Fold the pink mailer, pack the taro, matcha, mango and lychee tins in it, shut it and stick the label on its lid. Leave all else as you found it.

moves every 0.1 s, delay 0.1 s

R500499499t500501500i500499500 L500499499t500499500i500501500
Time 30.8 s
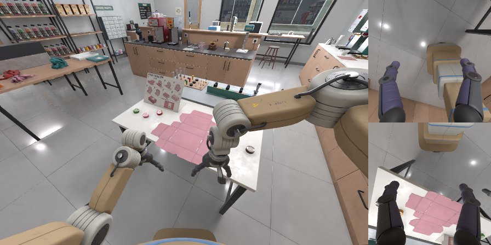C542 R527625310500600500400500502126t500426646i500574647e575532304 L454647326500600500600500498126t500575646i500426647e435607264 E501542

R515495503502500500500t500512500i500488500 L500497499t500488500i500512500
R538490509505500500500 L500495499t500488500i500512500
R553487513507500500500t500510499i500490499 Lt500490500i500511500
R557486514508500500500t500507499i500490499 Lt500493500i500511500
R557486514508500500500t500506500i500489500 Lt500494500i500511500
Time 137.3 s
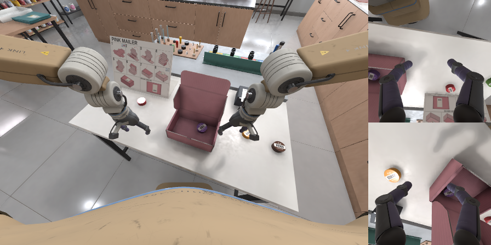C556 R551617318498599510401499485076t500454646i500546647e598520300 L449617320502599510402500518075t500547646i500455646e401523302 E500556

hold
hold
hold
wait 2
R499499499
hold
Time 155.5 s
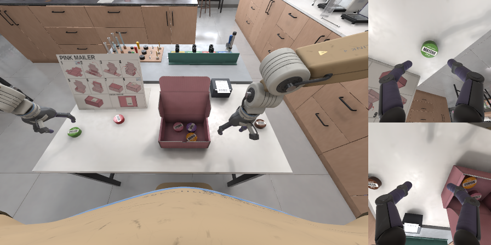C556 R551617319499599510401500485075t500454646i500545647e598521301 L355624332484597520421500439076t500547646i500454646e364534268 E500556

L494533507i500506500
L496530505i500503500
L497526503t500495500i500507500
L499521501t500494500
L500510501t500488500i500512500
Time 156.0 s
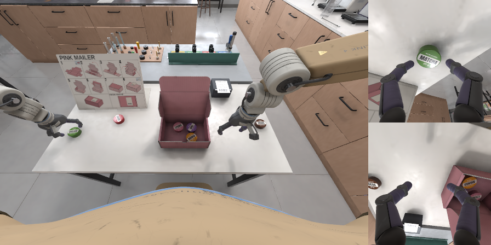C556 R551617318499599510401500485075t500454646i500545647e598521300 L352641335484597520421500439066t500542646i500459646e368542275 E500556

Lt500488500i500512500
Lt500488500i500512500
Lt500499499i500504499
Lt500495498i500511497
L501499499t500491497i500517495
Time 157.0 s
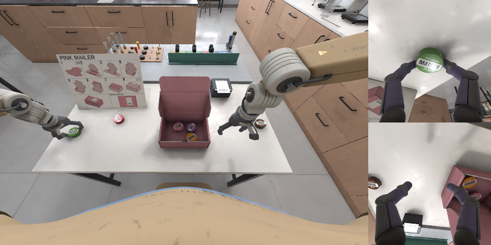C556 R551617318499599510401500485075t500454646i500545647e598521300 L352644336484597520421500439048t500533646i500468646e369544276 E500556

L501493498
L502473497
L504452496
L504443495
L503444495
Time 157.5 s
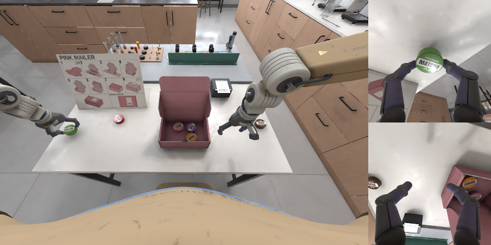C556 R551617318499599510401500485075t500454646i500545647e598521300 L353634335484597521421500439048t500533646i500468646e366539272 E500556

L502465497
hold
L501497499
hold
L505498498
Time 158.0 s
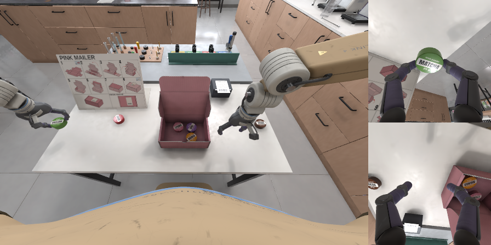C556 R551617318499599510401500485075t500454646i500545647e598521300 L353619334484597521421500439048t500533646i500468646e364533269 E500556

L526497496499504500500
L549496493498509499500
L559495492498510499500
L562496491497511499500
L562497491497511499500e511494519
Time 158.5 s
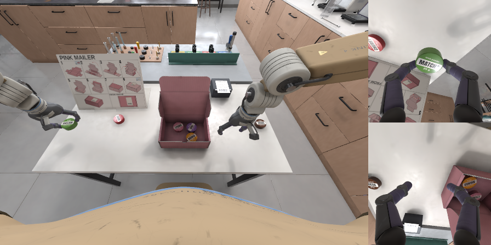C556 R551617318499599510401500485075t500454646i500545647e598521300 L370618332487597520415499447048t500533646i500468646e365533269 E500556

L561497492497511498500e514494523
L560496492497511498500e518493526
L562496491497511499500
L562496491498511499500e526490531
L561496492498510498500e531489532
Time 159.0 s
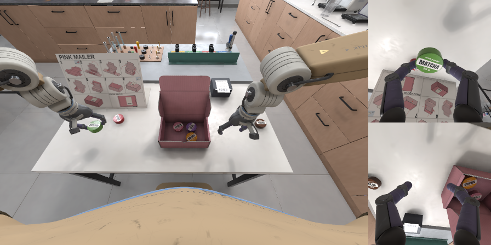C556 R551616318499599510401500485075t500454646i500545647e598520300 L403617327492598517406498466048t500533646i500468646e373529282 E500556

L561496492497510498500e535491532
L560497491497511499500e539495531
L560496491497511499500e543489528
L559496492497510499500e547488525
L559496492498510499500e548494522
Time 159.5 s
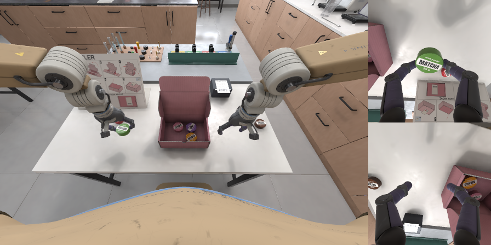C556 R551616318499599510401500485075t500454646i500545647e597520300 L436616323497599514401499485048t500533646i500468646e393524298 E500556

L560496493498510498500e550498518
L560498496498503498500
L559499501500495499500
L560499504501488500500e564496505
L557501507502484500500e565498499
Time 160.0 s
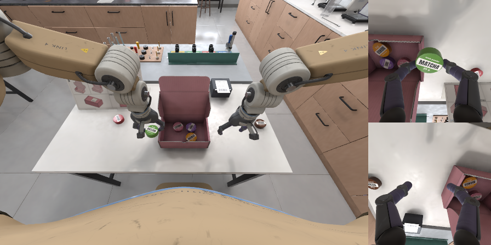C556 R551617318499599510401500485075t500454646i500545647e597520300 L469616320499599511400500493048t500533646i500468646e422523307 E500556

L549508507503486499500e553510497
L538518506502488499500
L519533505
L502543503501498500500
L495541501
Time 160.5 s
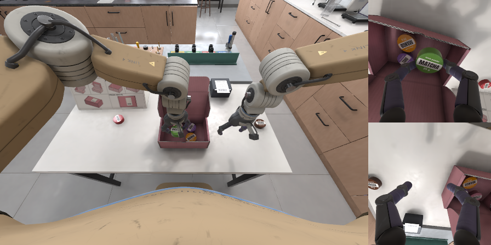C556 R551617318498599510401500485075t500454646i500545647e596521301 L491624324496599512404499471048t500533646i500468646e448529306 E500556

L496532500
L497526500
L498521499t500491498i500513498e500522499
L498511499t500497499i500504499
L498502499t500501500i500499500
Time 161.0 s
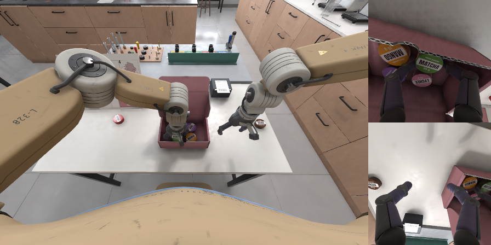C556 R551617318498599510401500485075t500454646i500545647e597520300 L491642325495599513405499470048t500533646i500468646e450543306 E500556

Lt500503500i500497500
Lt500505500i500496500
Lt500507500i500494500
Lt500504500
Li500497500
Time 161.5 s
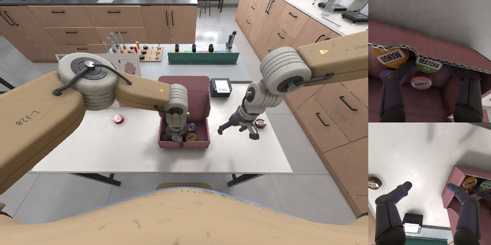C556 R551616318498599510401500485075t500454646i500545647e597520300 L491643325496599513404500470058t500538646i500463647e450544306 E500556

hold
hold
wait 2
L500477498500504499500
L500454497500509499500t500506500i500494500
L497444497500519500500i500493500
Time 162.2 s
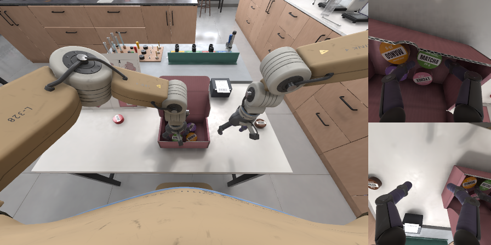C556 R551616318498599510401500485075t500454646i500545647e597520300 L491636324497599513403501475063t500540646i500461647e449541306 E500556

L491446497500525501500t500505500
L472461494499518500500e465467502
L451479490498507500500e450479502
L438491488497501500500e442489499
L434496488497502500500
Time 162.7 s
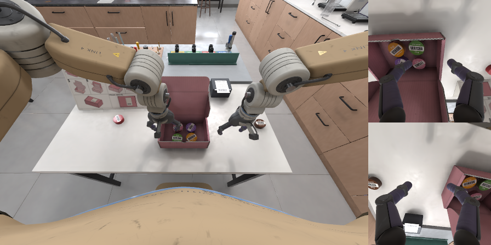C556 R551617318498599510401500485075t500454646i500545647e597520300 L476617322501599513400500501075t500546646i500454647e432523308 E500556

L434498493498510501500
L437500498499516501500
L461500499499512501500
L488499498
L499499499500501501500
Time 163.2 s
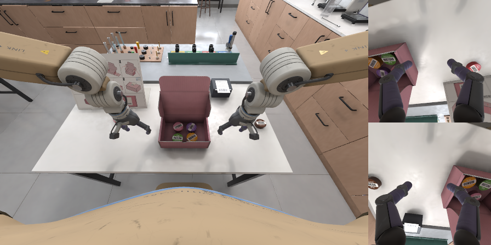C556 R551616318499599510401500485075t500454646i500545647e598520300 L449616320503599510402501519075t500546646i500454647e402521302 E500556

hold
L501499499
hold
hold
hold
L501499500
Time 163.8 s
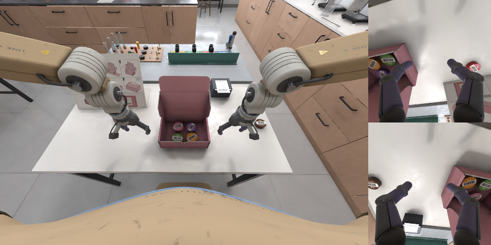C556 R551616318499599510401500485075t500454646i500545647e597520300 L449617320502599510402500519075t500546646i500454647e402521302 E500556

hold
hold
hold
R500487513507488509500t500512500i500488500 L506498503503515496500
R501474527513477519500 L512498508505531493500e488502495
R502470532515474523500t500512500i500488500 L515498509506536493500e487503495
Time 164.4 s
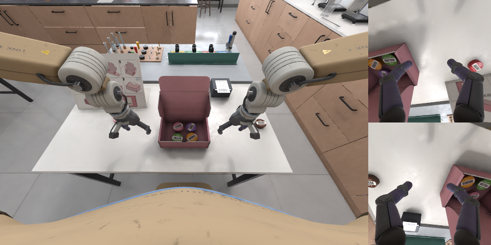C556 R551615321493599514403496478070t500457646i500543647e602520298 L450617321505599512404502528075t500546646i500454647e401522302 E500556

R502470533516474523500t500512500i500488500 L515498510507536492500e488507495
R500470533517474522500t500512500i500488500 L514499511507536492500e487508495
R496470531516474522500t500503499i500494499 L512499511507536492500e490508496
R491470529517474523500t500511497i500482495 L512499511507537492500e494508498
R487470526517474523500t500504499i500495499 L513499511507537492500e500506501
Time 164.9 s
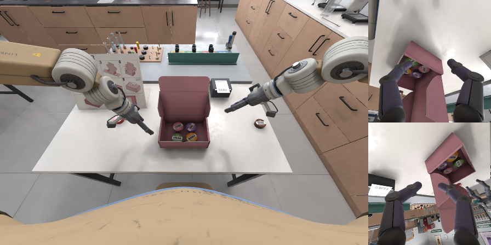C556 R549599339444579524433474431033t500475646i500525646e624526282 L458616327528595512444506582075t500546646i500454647e394525299 E500556

R481470523517474523500t500512497i500484495 L514499511506537492500e505504504
R476470521517474523500t500499501i500501501 L514500511506535492500e512505507
R474473518515476521500t500506498i500490497 L513508506504521495500
R471477514512479518500t500498501i500502502 L513516501502507498500
R468486507507488511500t500507498i500491497 L511518498
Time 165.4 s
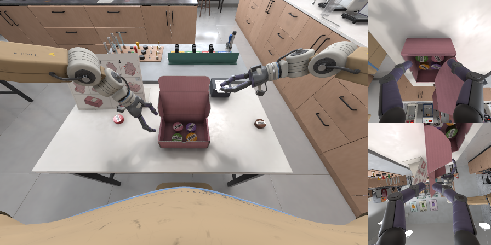C556 R538582352410543507484483403013t500483644i500513643e618534289 L467618332543590499501501600075t500546646i500454647e397528301 E500556

R466494501503497504500t500496503i500509504 L508515498
R465497498501500501500 L505511498
R468499498t500500502i500502503 L502507498
R480499499i500497501 L500506498
Rt500505500i500495500
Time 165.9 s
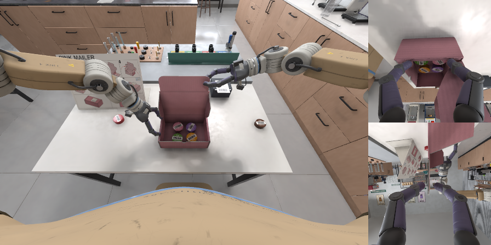C556 R521578354406534499496488401017t500483646i500517647e607538297 L471625332544590499502500600076t500546646i500454646e401533304 E500556

R500499500t500504500i500495500
Rt500504500i500495500
Rt500505500i500495500 Lt500501501i500501502
Rt500504500i500495500
Rt500505500i500495500
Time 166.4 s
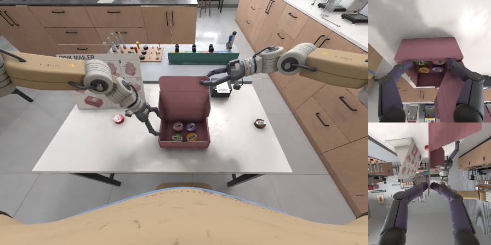C556 R519578355406534500496488401002t500490646i500509647e607539298 L471625333544590499502500600076t500546646i500453646e401533304 E500556

Rt500508496i500487493
Rt500517490i500474484
Rt500523485i500465475 Lt500502500
Ri500467477
R501499498503500500500t500523487i500466477
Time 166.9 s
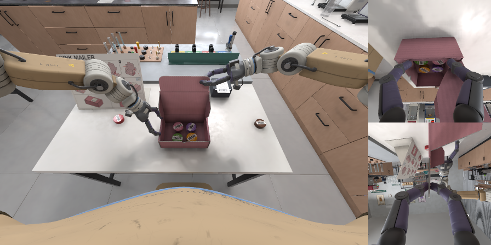C556 R519579355406534500496488401000t500493645i500506646e607539298 L471625333544590499502500600076t500546646i500454646e401533304 E500556

R501499494520500500500
R501499489537500499500
R501500486545499499500
R501502485547499500500e522503483
R500505482548500500500e517509485
